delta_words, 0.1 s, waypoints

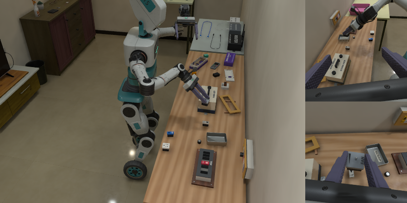R 320 1120 1562, 66 67 -33, -45 1 -89, 42. L 230 889 1995, 2 51 -86, -100 -6 -6, 128. Base. Camera 1339, -1 59 81, 100 2 0

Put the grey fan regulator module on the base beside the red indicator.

R left 5 down 10 near 44 cw 10 close 10 L right 0
